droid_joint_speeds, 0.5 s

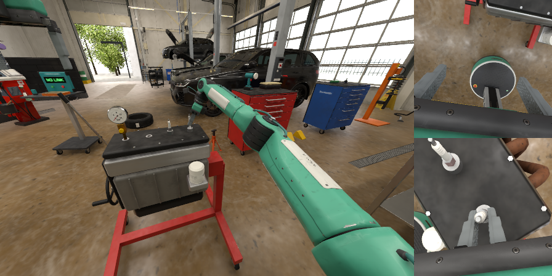R joints 99 13 -73 28 97 -90 -49, 848 -169 52, 17 40 -90, 92 -40 -1, 16. L joints 148 16 -135 50 144 -111 22, 615 236 336, 0 0 -100, 0 -100 0, 110. Torso joints 447. Camera 143 -29 336, 84 -28 -47, -32 -95 0

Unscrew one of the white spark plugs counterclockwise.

[0.00, 0.23, -0.18, 0.57, -0.10, 0.27, 1.00, 0.67, 0.00, 0.00, 0.00, 0.00, 0.00, 0.00, 0.00, 0.00, 0.000]
